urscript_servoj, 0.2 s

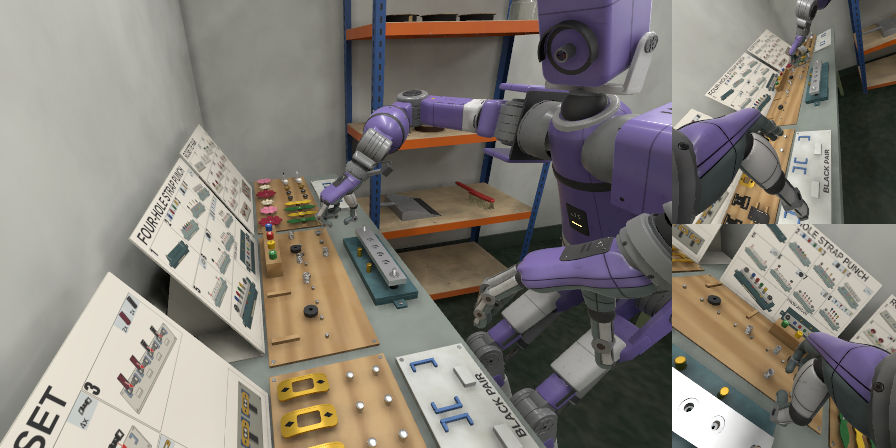R joints 127 64 -105 118 -125 58 -120, 533 -222 72, 0 0 -100, 100 10 0, 17, tips 17 24 106, 17 69 107, 6 44 74, -10 40 66. L joints 14 86 34 117 112 -73 -28, 411 315 186, 0 -1 -100, -59 81 -1, 96, tips 15 12 123, 21 -106 124, 4 -106 125, -13 -107 122. Torso joints 352. Base. Camera 696 554 478, -18 -88 -45, -98 21 -3
servoj([2.2186, 1.1188, -1.8264, 2.0660, -2.1741, 1.0128, -2.0863]) # right
rq_move(210) # right
set_thumb([0.017, 0.024, 0.106]) # right
set_index([0.017, 0.069, 0.107]) # right
set_middle([0.006, 0.044, 0.074]) # right
set_ring([-0.010, 0.040, 0.066]) # right
servoj([0.2422, 1.5019, 0.6006, 2.0476, 1.9466, -1.2727, -0.4850]) # left
rq_move(0) # left
set_thumb([0.015, 0.012, 0.123]) # left
set_index([0.021, -0.106, 0.124]) # left
set_middle([0.004, -0.106, 0.125]) # left
set_ring([-0.013, -0.107, 0.122]) # left
set_torso([0.352])
set_base([0.000, 0.000, 0.0000])

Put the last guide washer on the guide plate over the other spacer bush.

servoj([2.2218, 1.1792, -1.8313, 1.9419, -2.0951, 0.9358, -2.2400]) # right
rq_move(209) # right
servoj([0.2411, 1.5024, 0.5993, 2.0479, 1.9455, -1.2720, -0.4852]) # left
set_base([0.000, 0.000, -0.0001])
